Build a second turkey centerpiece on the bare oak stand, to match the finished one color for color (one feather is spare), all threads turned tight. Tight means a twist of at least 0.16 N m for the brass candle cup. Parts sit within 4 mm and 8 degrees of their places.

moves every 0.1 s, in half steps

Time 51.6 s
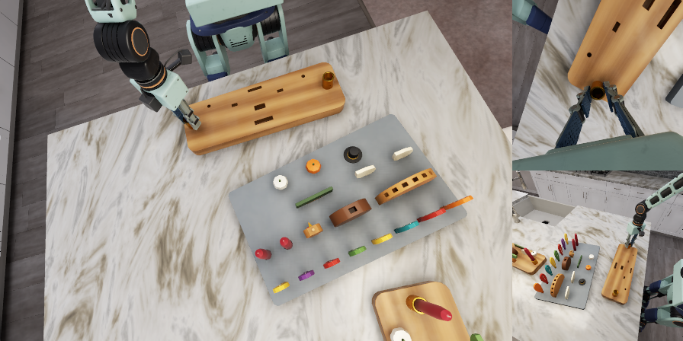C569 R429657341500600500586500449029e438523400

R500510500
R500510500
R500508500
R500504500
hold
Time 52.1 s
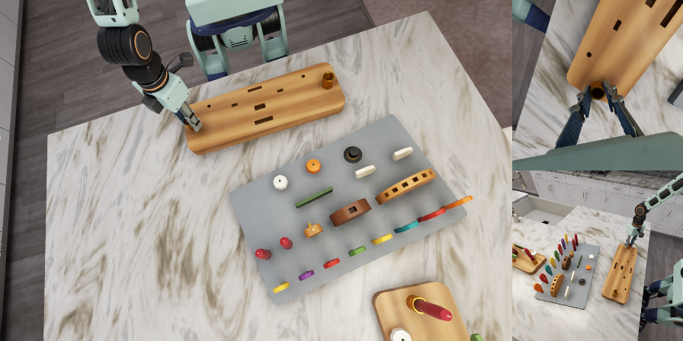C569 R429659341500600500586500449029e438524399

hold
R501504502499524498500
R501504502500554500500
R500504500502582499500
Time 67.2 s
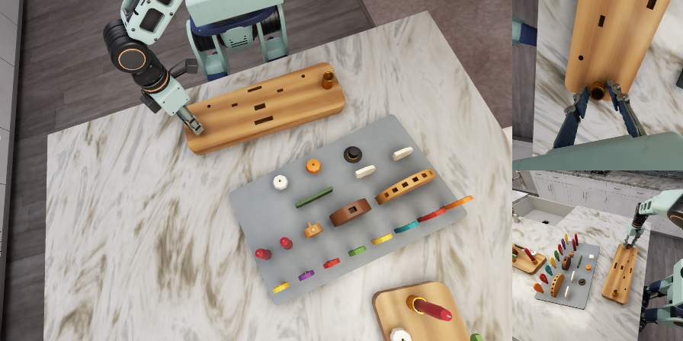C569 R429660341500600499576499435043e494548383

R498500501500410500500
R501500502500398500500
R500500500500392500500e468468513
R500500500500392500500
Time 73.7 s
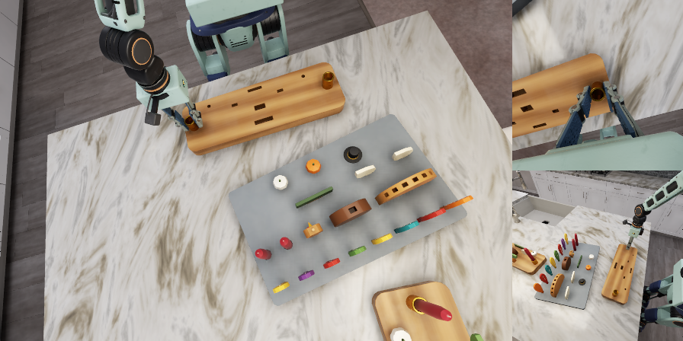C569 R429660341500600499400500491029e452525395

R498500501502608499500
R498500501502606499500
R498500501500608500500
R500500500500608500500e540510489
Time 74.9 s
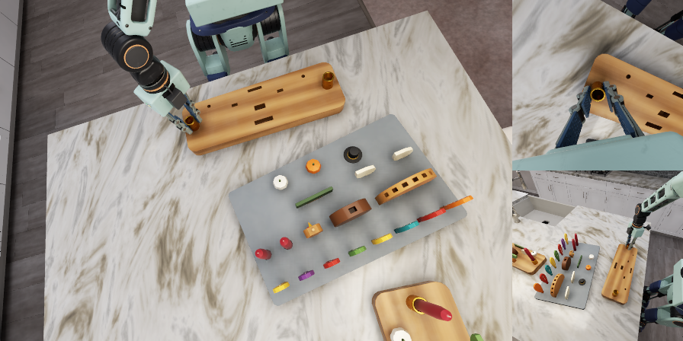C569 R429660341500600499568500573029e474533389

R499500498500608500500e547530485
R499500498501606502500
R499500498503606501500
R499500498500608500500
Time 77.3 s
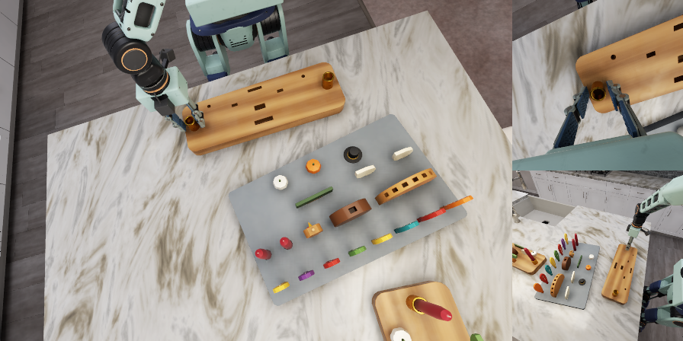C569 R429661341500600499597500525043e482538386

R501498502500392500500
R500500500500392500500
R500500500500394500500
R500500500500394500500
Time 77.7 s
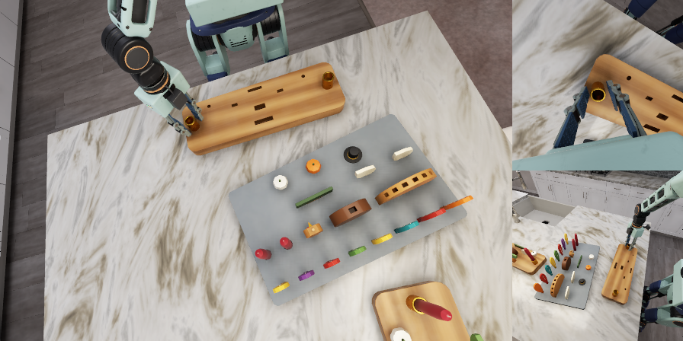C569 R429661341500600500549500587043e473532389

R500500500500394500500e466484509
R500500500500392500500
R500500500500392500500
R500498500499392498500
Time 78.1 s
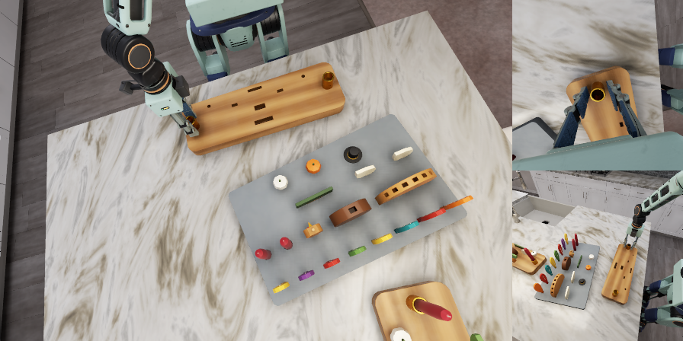C569 R429661341500600500471500596043e465528391

R500500500499394498500
R501500502500392500500
R500500500500394500500
R500500500500394500500
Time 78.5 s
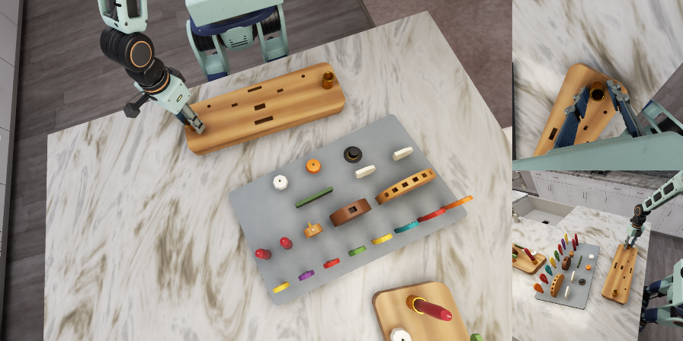C569 R429661341500600499411500545043e457526393

R500500500500394500500
R500500500500392500500e476496508
R500500500500394500500
R500500500500392500500
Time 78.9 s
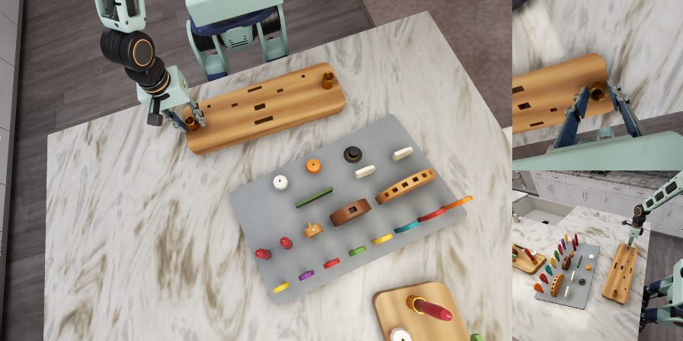C569 R429661341500600500406500467043e451525395

R500500500499394498500
R500500500499394498500
R500500500500404500500
R500500500500424500500
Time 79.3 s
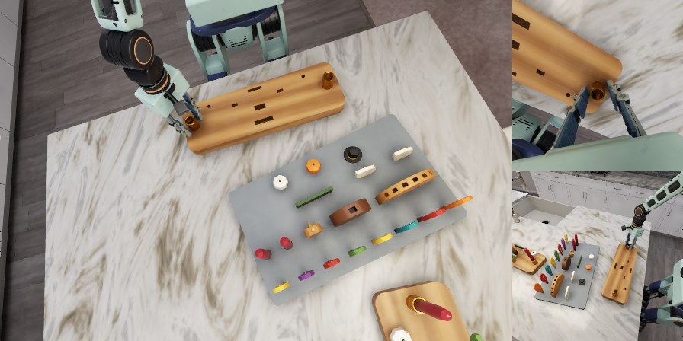C569 R429661341500600500453500412043e445524396

R500500500500450500500
R500500500500478500500
hold
hold
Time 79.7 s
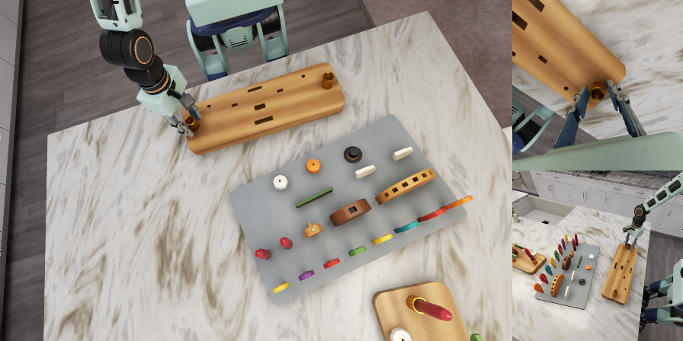C569 R429661341500600500468500405043e443524396

R501500502500502500481
hold
hold
hold
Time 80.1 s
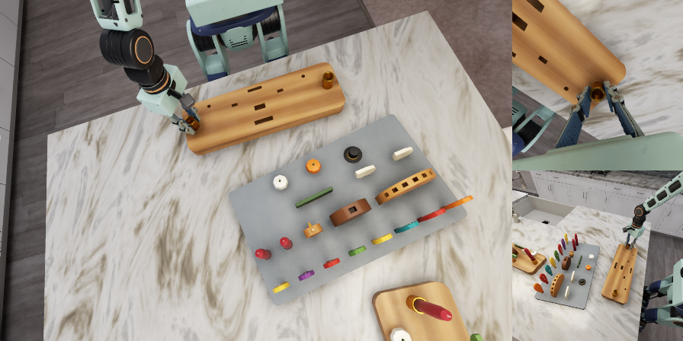C569 R429661341500600499467499406029e444524396

R500500500
hold
R500500500500500500492
hold
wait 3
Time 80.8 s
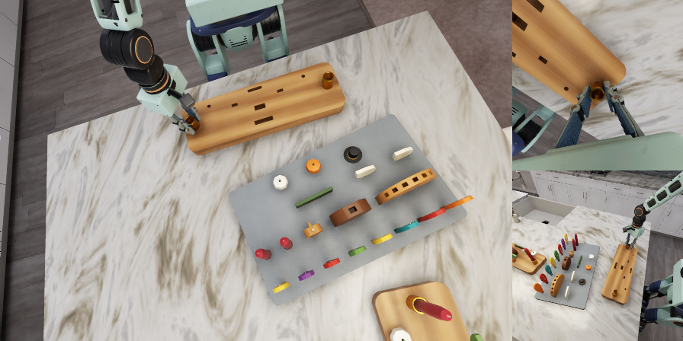C569 R429661341500600499467499406029e444524396

R500500500500524500500
R500500500500550500500
R500500500500576500500
R500500500500592500500
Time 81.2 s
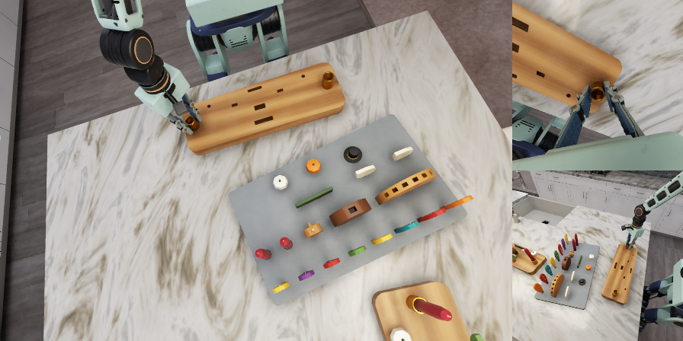C569 R429661341500600499437499422029e446524396

R500500500500600500500e530502491
R500500500500602500500
R500500500502602499500
R500500500502600499500
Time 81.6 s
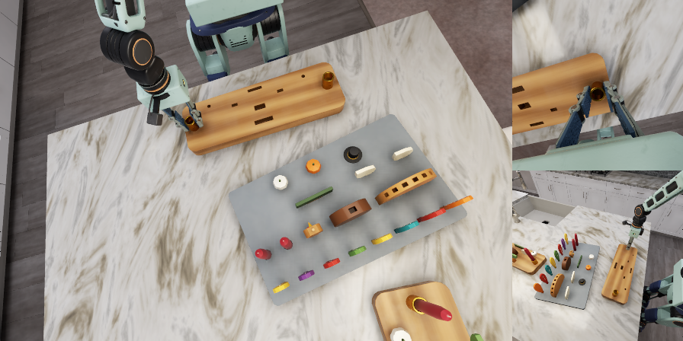C569 R429661341500600499401500486029e452525394

R500500500500604500500
R500500500500602500500
R500500500500602500500
R499500498500604500500
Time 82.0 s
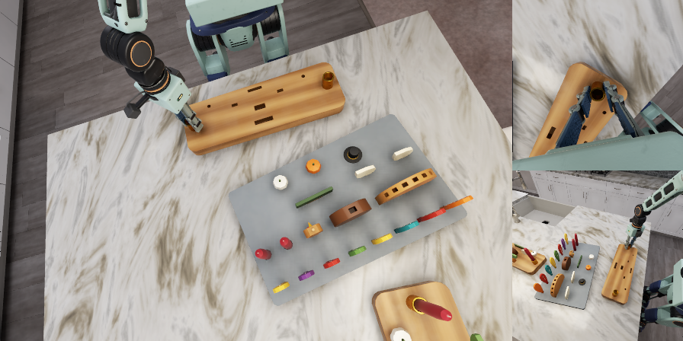C569 R429661341500600499419501559029e458526393

R499500498500602500500e538512488
R497500499500602500500
R497500499500602500500
R497500499500604500500
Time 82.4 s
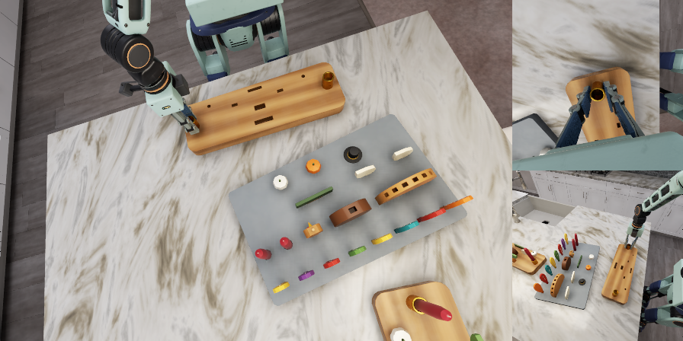C569 R429661341501600499484501599029e465528391

R497500499501600502500
R497500499501600502500
R497500499501602502500
R497500499501604502500
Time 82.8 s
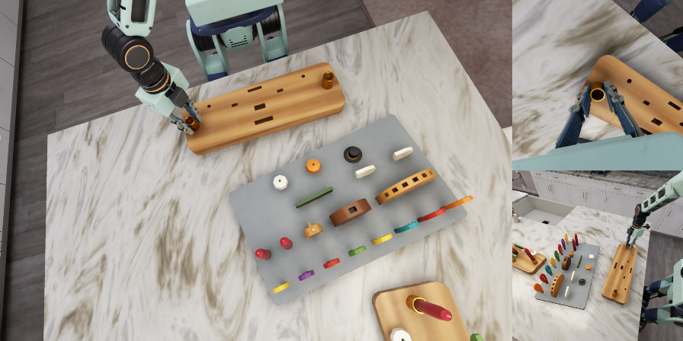C569 R429661341500600499557501582029e473532389

R497500499502602499500e544528487
R497500499502600499500
R497500499501582502500
R497500499501564502500
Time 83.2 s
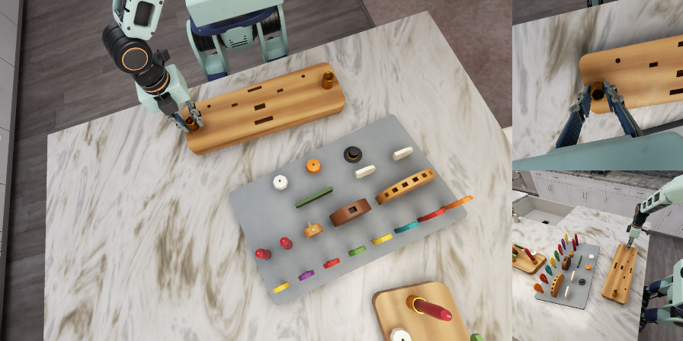C569 R429661341500600499596500526029e481537387

R497500499500554500500
R497500499500546500500
R497500499501544502500
R497500499500544500500
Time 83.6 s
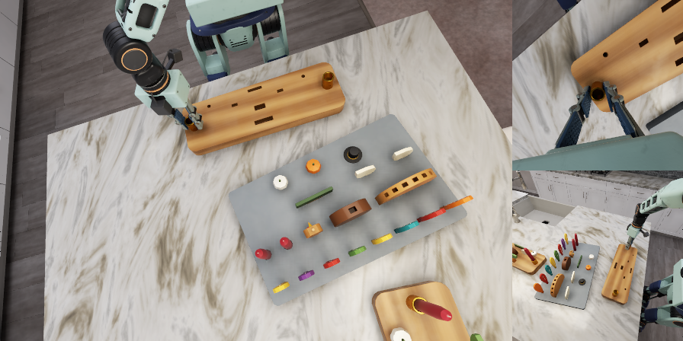C569 R429661341500600500599500489029e485540385

R497500499500544500500
R498500501500542500500
R498500501501528502500
hold
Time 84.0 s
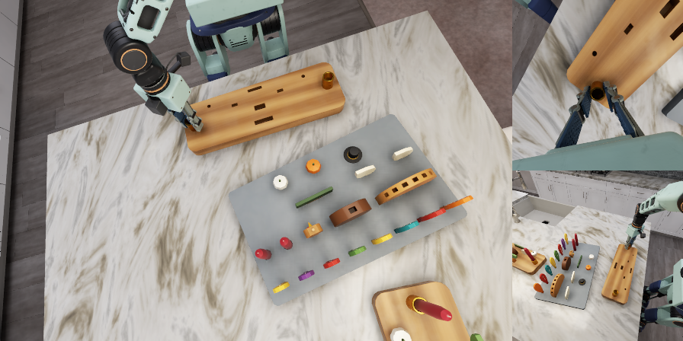C569 R429661341500600499593500463029e488543385

hold
R498500501500510500500
R498500501500518500500
R498500501500516500500
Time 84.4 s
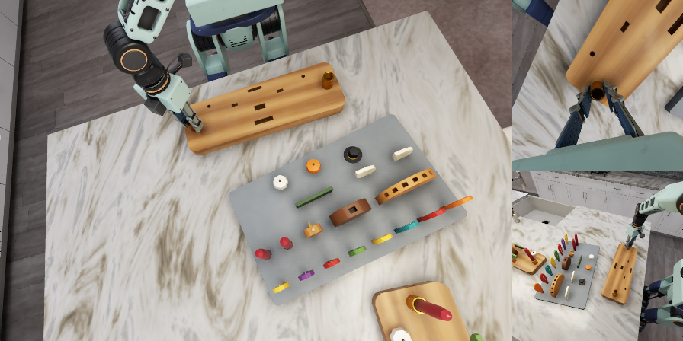C569 R429661341500600499590500457029e488543384

hold
hold
R498500501500502500514
hold
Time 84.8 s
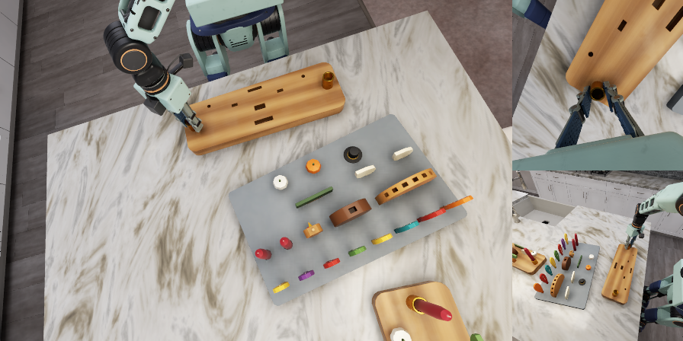C569 R429661341500600499589500454029e489543384

hold
hold
R503498501
R502482499
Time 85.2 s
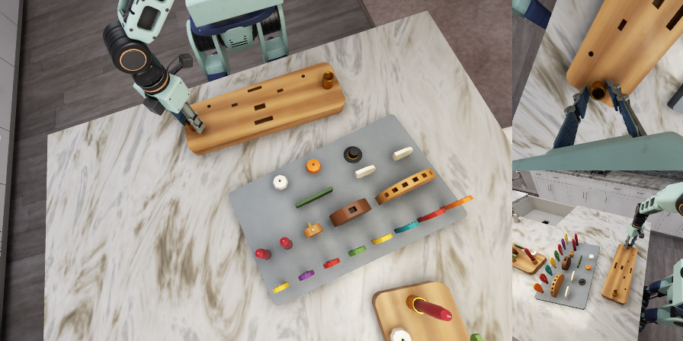C569 R429661341500600499589500453043e489543384

R502462499500498500500
R510438496500492500500e510478531
R521422492500484500500
R537424484500474500500
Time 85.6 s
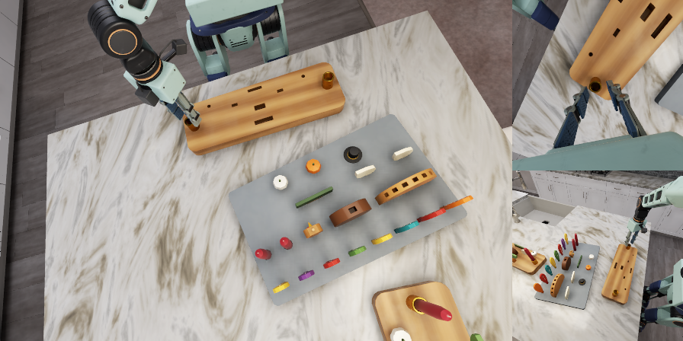C569 R431648340500600499591499459043e490538391

R548438479502466499507
R554458476503462501500
R556476477501462502500
R557488479500460500500
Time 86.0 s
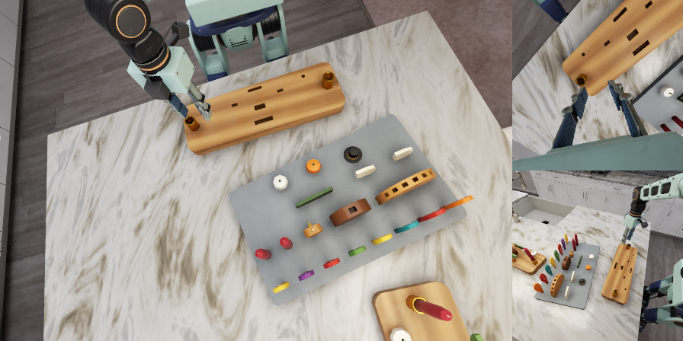C569 R442639336500600500599500484050e493534399

R556494477499460498500
R554500476501462497500
R555502478500462500500
R557504479500462500500
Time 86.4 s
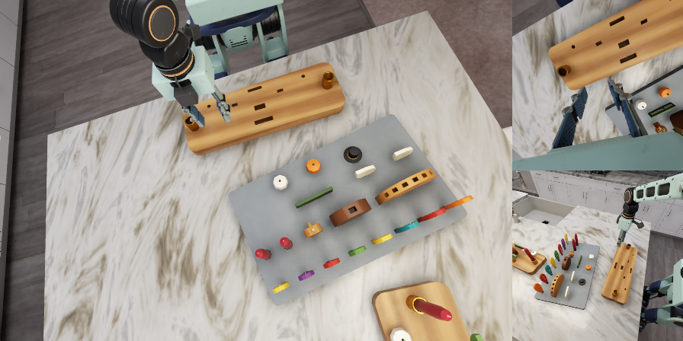C569 R454638330500600500599500514050e494534401

R555504478499462498500
R552506477499462498500
R552508477500462500500
R556508477500460500500
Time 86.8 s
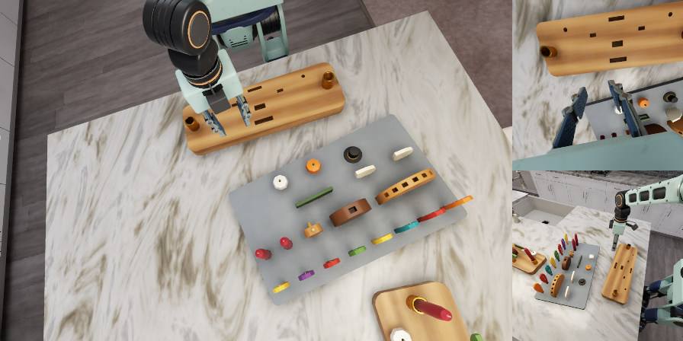C569 R466639326500600500591500542050e495535401

R556510477500462500500
R555510478499462498500
R555510478499462498500
R555510478499462498500
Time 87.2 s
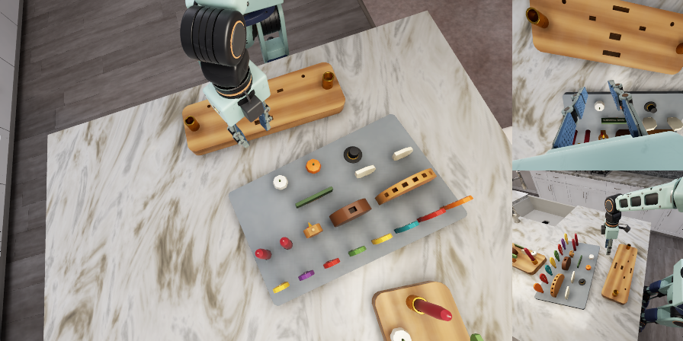C569 R477641321500600500575500566050e497537400

R556512477500460500500e514518489
R555514478500460500500e516520488
R555514478499462498500
R555514478499462498500
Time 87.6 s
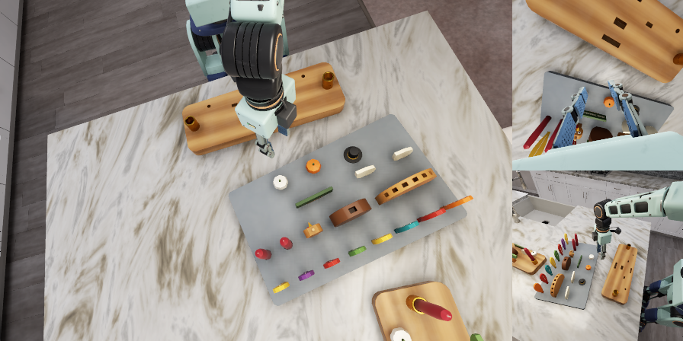C569 R490644316500600500552500585050e500541397

R553516479499462498500
R555520478499462498500
R554522476499464498500
R548526479500466500500
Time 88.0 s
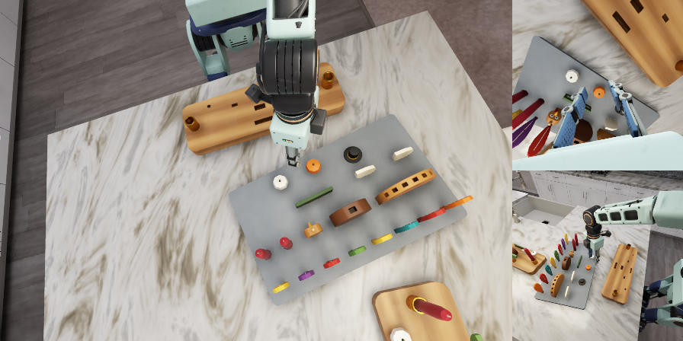C569 R502648311500600500526500597050e502546393

R542528484500470500500
R530528488499480498500
R517526494499490498500
R507514496499496498500
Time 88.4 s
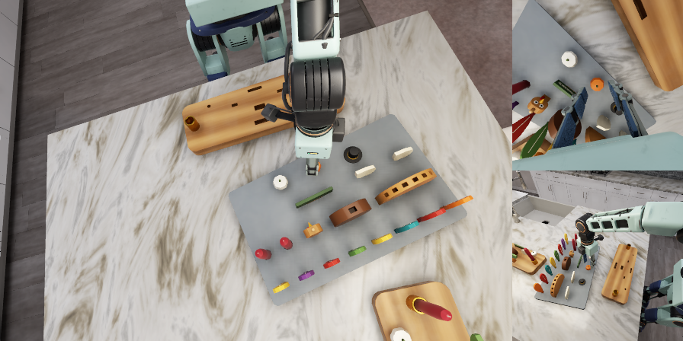C569 R508654308500600500510500599050e504551389

R502506499
hold
hold
R500510500
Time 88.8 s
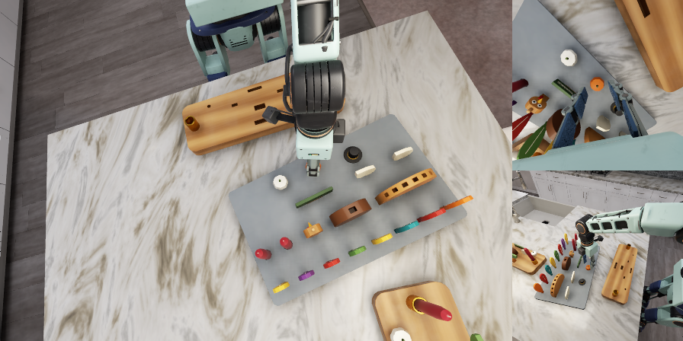C569 R509655308500600500509500600050e504551389

R501522497498498501500
R501536497
R500542500500500500500
R498536501
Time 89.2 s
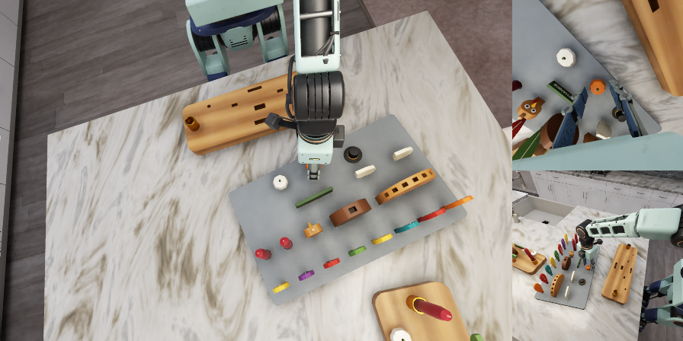C569 R509661308500600499509501600050e505554387

R500526500
R502514499
hold
hold
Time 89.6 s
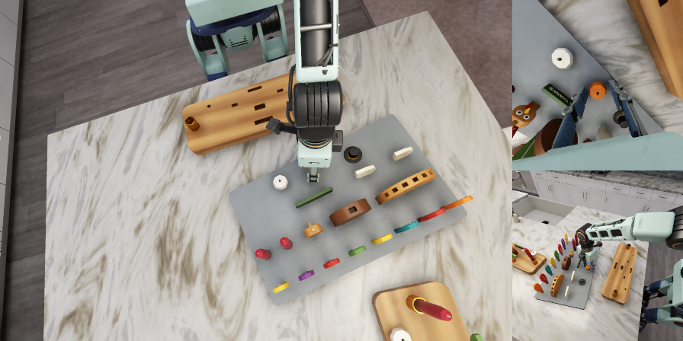C569 R509665307500600500509500600050e505556386

R500500500500500500478
hold
hold
hold
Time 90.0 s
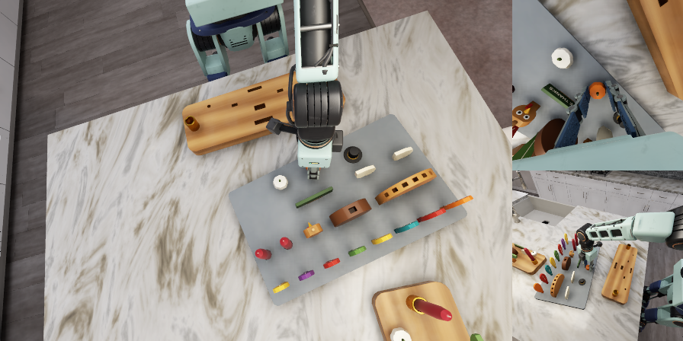C569 R509665307500600500509500600036e505556386

hold
hold
hold
R500498500500500500490
hold
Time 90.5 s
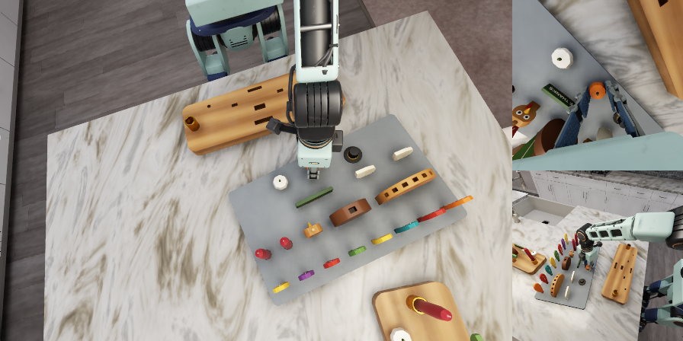C569 R509665307500600500509500600035e505556386

hold
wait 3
R500494500
R500486500
R500476500
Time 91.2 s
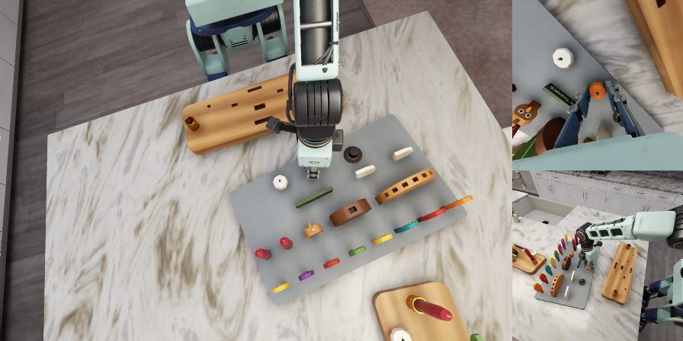C569 R509664307500600500509500600035e505555387

R497470502
R482462513500502500500
R462458526e490460530
R439460542500504500500
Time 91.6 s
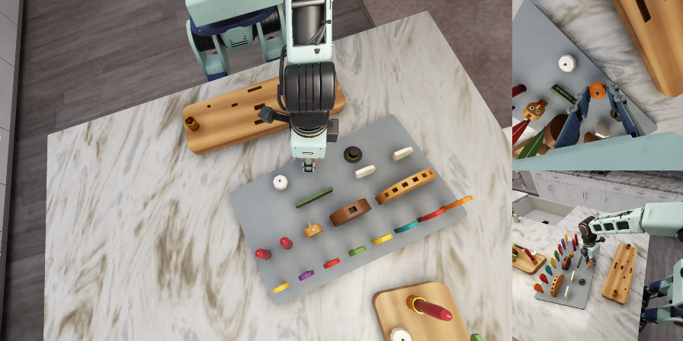C569 R505656310500600499510501600035e503549391

R422472553501506502500
R412480559501506502500
R413484561503506501500
R411486562503508501500
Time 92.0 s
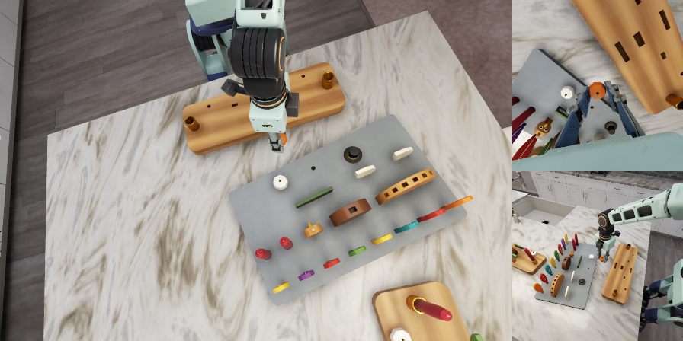C569 R487651323501600499514501599035e496537399

R411490562501508502500
R410492563501506502500
R413492561501506502500
R412494559503506501500
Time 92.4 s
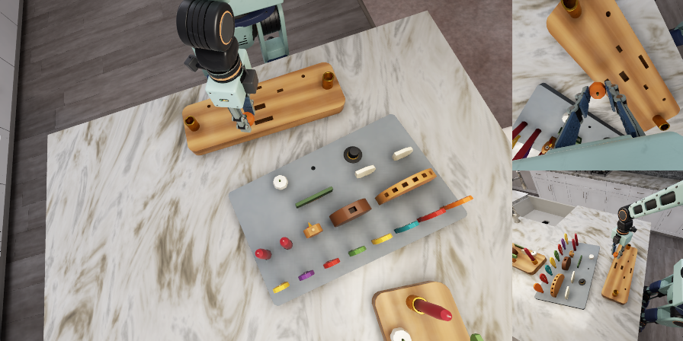C569 R468649336501600499519501598035e486527405

R412496559503506501500
R412500559501508502500
R415504560501506502500
R423510555501506502500
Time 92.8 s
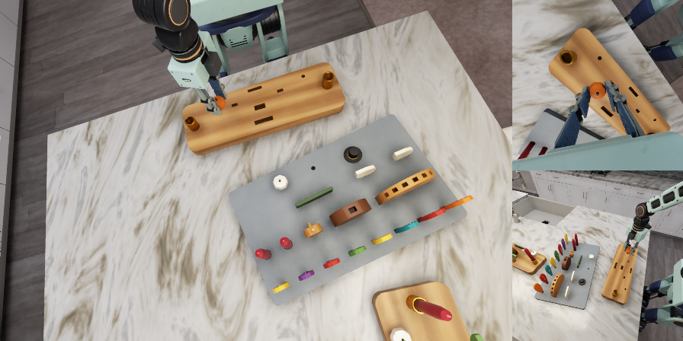C569 R449649350501600499524501597035e475521410

R433518544
R458522526501504502500
R478522514
R493514507
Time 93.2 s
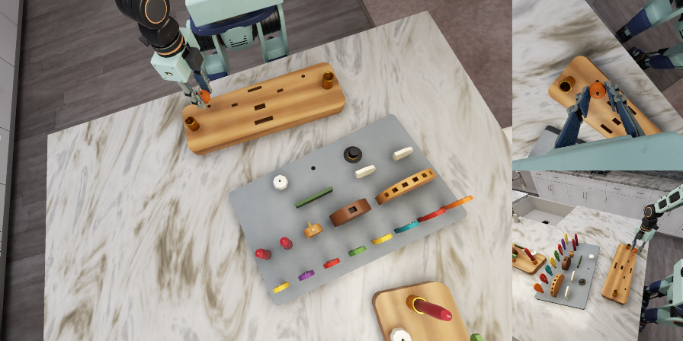C569 R439653356500600500527500596035e471521408

hold
R500500500
hold
hold
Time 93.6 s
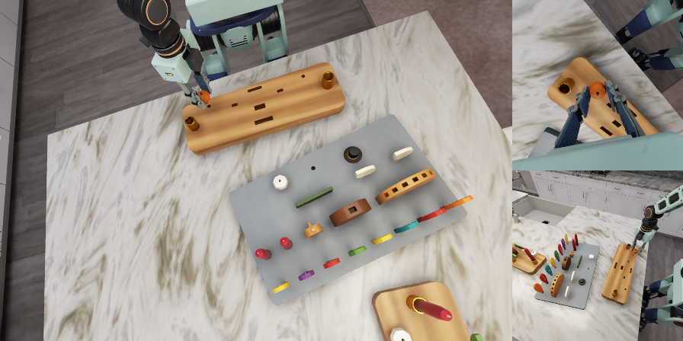C569 R438654357500600500527500596035e471521408

R499504498
R501510497
R501512497
R501510497e508508490
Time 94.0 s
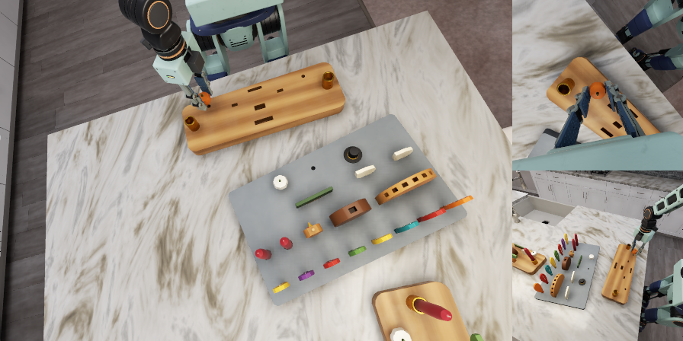C569 R438656356500600500527500596035e472522406

R501510497
R500510500
R500510500
R500510500
